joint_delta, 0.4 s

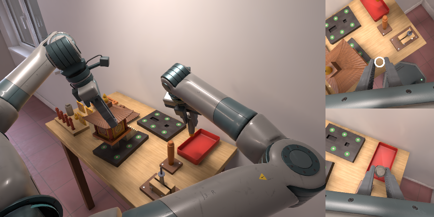R joints 95 34 -77 115 -108 91 66, 646 -101 197, 48 11 -87, 23 -97 0, 27. L joints 108 28 -69 137 -77 96 85, 410 61 260, 30 -15 -94, -45 -89 0, 26. Torso joints 597. Camera 103 -457 660, 63 57 -53, 66 -75 -4

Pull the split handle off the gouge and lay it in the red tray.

R436467463388365402461473 L499500500501499499501474 T501
